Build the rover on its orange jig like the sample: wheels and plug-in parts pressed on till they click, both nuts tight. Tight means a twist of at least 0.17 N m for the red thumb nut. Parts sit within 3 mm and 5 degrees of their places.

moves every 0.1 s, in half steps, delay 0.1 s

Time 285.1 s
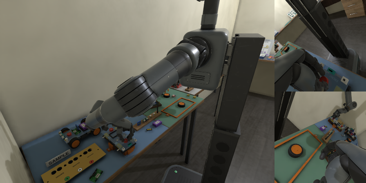C525 R580625543500600500440500420031t517514609i527579610m506544575r487540567e664559518 L482637402500600500402500479015t518469624i525438624m506438624r487460567e499543339

L504500505499622502500
L504500505499622502500t498499500
L502500504497622501500
L503500502497622501500
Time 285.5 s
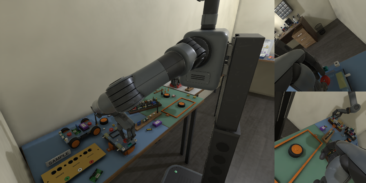C525 R581625543500600500440500420031t517514609i527579610m506544575r487540567e664559518 L482636403499600501422499562015t516469623i525438624m506437624r487460567e491547350

L503500502497622501500
L503498502499620502500t501500500
L501498503499586502500i500501500
L499500502500538500500
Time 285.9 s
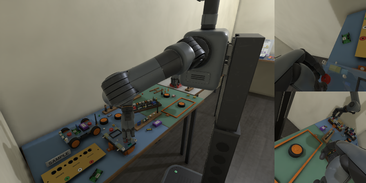C525 R581625543500600500440500420031t517514609i527579610m506544575r487540567e664559518 L483636403499600500494500600015t516468623i525437624m506437624r487460567e487544356

L500502500500510500500
hold
L499502502500500500500t500502500i500499500m500498500
L496498500500470500500t500507500i501493500m500494500
